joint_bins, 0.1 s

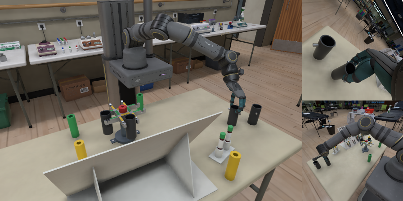R joints 2 67 51 76 -97 59 96, 593 223 89, 0 0 -100, 95 -30 0, 36, tips 13 12 105, 18 60 106, 3 60 105. Torso joints 562. Base. Camera 1035 -455 542, -75 43 -49, 50 86 -1

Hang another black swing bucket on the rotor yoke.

131 124 132 131 130 132 127 59 129 133 126 128 125 127 128 127 127 128 128 128 128
